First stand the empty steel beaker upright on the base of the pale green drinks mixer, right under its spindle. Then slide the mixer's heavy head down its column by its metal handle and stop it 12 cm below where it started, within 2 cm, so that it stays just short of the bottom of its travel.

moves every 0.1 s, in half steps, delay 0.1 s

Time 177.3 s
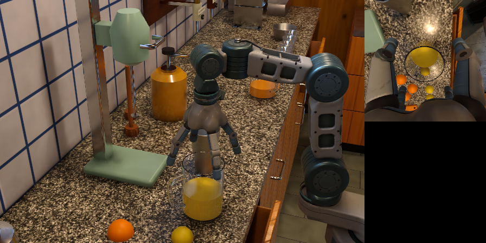C529 R514661499500600500529500404161t500407658i593500658m500593658r407500658e585605495

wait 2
Re503500510
hold
Re504502517
hold
Re502502520
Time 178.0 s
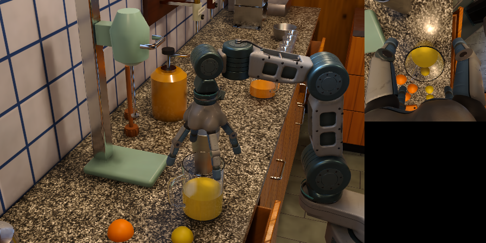C529 R514661498500600500529500404161t500407658i593500658m500593658r407500658e585605497

R502498501499500502500
R509498504500500506500
R520494510500502511500
R534490518503502519500e572494510
R548484526505502526500e598498514
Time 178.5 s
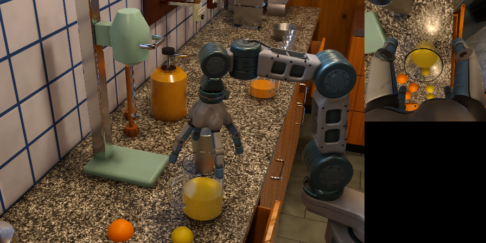C529 R516660500494600500528502404161t500407658i593500658m500593658r407500658e590604500

R561482531507502531500e617508516
R562482534510504534500
R562482534512504535500
R559484535514504534500
R552490541518504531500
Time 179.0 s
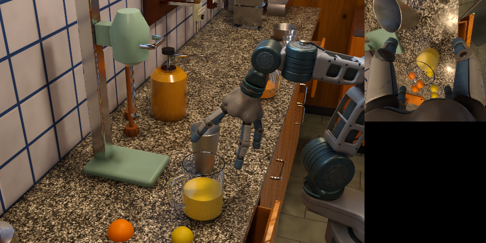C529 R531655508465593509523517404161t500407658i593500658m500593658r407500658e620608504

R539500548520506530500
R517516559521506528500
R498530573524506527500
R478540584524508527500
R474540574522508524500e528504520
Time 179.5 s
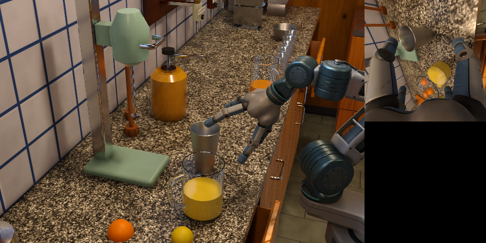C529 R537658524442577527511540409161t500407658i593500658m500593658r407500658e640623505

R480528548515504517500e514496512
R487516525508502508500e507494505
R491512518505502504500e495484539
R492512518505502504500e485470585
R495510517504502506500e479462593
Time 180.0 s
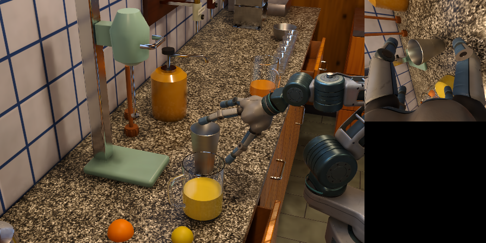C529 R532664535436567537503550414161t500407658i593500658m500593658r407500658e644621511

R494508515507502505500e483466556
R493508512507500505500e491476518
R491510516507502505500e491478505
R492512520507502505500e491474501
R494510515505500504500e492480499
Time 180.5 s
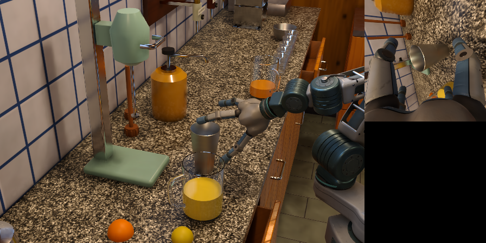C529 R531666540434562542499555416161t500407658i593500658m500593658r407500658e640613523

R498506506503500503500
hold
hold
hold
R497506503
R491512507
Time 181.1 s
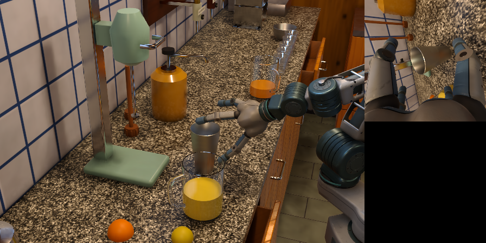C529 R530667541433560543497557418161t500407658i593500658m500593658r407500658e639611524

R480524511e479480478
R474534515e462472476
R468544519e449472477
R465548522t500502500i499500500m500499500r501500500e440480482
R466548520t500505502i493500503m500493503r507500503e440488488
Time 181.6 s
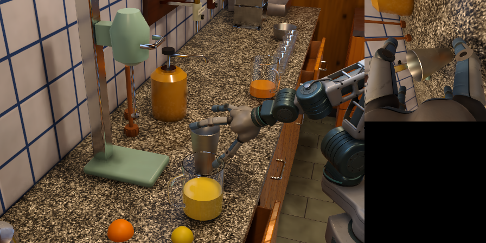C529 R525674545433560543497557418161t500407658i593500658m500593658r407500658e632606519

R471542518t500504500i496500500m500496500r504500500e447494493
R478532512t500501501i498500501m500498501r502500501e458498496
R484522508t500506502i490500503m500490503r510500503e470500499
R489514506t500500499i500500499m500500499r500500499
R494508504t500505501i492500502m500492502r508500502
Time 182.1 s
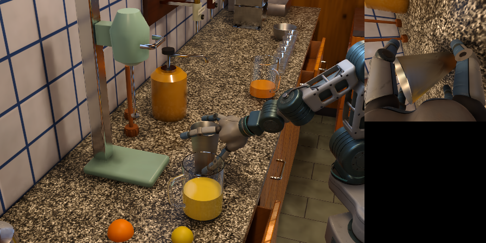C529 R518684549433560543497557418157t500412659i587500660m500587660r413500660e619604517

R497504503t500510502i484500503m500484503r516500503
R497502501t500519503i471500504m500471504r529500504
R497500501t500517502i475500502m500475502r525500502
Rt500515501i482500500m500482500r521500501
Rt500512501
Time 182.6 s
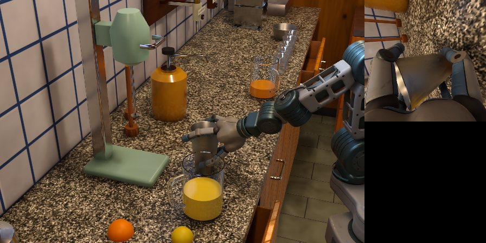C529 R517685550432560543497557418119t500424661i561500664m500561664r429500662e617604517

Ri494500499
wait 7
R500496500
R498490499
R492474499
R483462499
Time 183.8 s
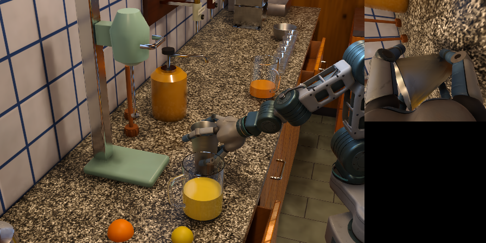C529 R517685550433560543498556417114t500426660i559500663m500559663r430500662e617604517

R467454497500498500500i494499500r516499500
R448458496
R423470492500496500500i494499500r515499501
R409484491500496500500
R411492491502496501500i494499500r513499501
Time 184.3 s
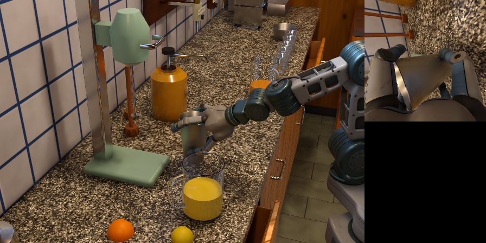C529 R505675550432561542499556417114t500426660i559500663m500559663r432500661e613604516

R421496491501496503500i494499500r514499501
R442498493499496502500i494499500r514499501
R462500497i494499500r514499501
R483498499501498503500i494499500r514499501
R496498498i494499500r514499501
